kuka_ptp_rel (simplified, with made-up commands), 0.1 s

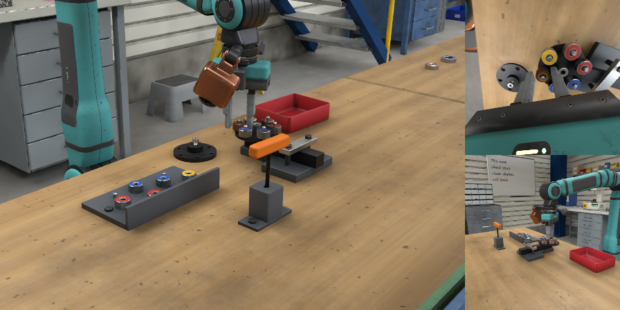R joints 0 -8 109 0 78 57, 574 -5 66, 0 0 -100, 84 54 0, 31. Camera 1378 -882 483, -63 68 -38, 73 69 1

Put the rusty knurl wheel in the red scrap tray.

PTP_REL {A1 0.04, A2 -0.01, A3 0.03, A4 0.02, A5 0.06, A6 -0.03}
GRIP(0.0)
